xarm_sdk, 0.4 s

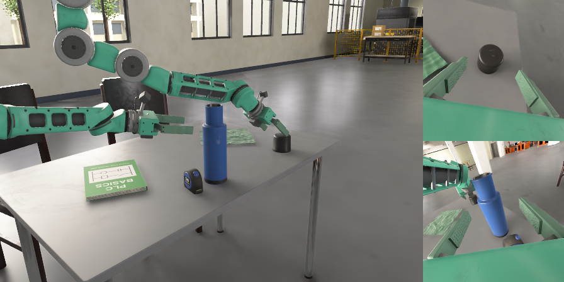R 294 288 936, 80 58 -17, 59 -81 -2, 104. L 509 669 828, 43 59 -68, 82 -57 2, 104. Base. Camera 692 -605 1202, -31 90 -31, 95 32 -2
right.set_servo_cartesian([293.9, 287.6, 936.0, -173.7, -80.2, 29.8])
right.set_gripper_position(850)
left.set_servo_cartesian([509.0, 669.1, 827.6, 178.2, -47.1, 56.6])
left.set_gripper_position(850)
base.move(0.0, 0.0, 0.0)

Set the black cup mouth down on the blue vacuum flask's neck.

right.set_servo_cartesian([281.5, 294.4, 931.1, -179.7, -79.8, 38.2])
left.set_servo_cartesian([502.6, 675.4, 825.0, 180.3, -48.1, 53.9])
